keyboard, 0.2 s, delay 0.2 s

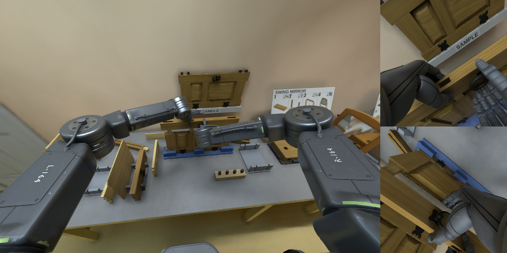R 73 459 494, 2 3 100, 1 100 -3, 66, tips 12 0 104, 17 78 105, 3 78 105, -11 79 102, -23 80 90. L -2 454 511, 18 98 2, 9 0 -100, 18, tips 13 -24 104, 18 -54 105, 4 -55 105, -10 -54 102, -23 -54 92. Base. Head -5 43. Camera 713, 0 68 73, 100 0 0

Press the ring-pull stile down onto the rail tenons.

R> d9 r7 s14 k2 e4 j5 L> f3 x15
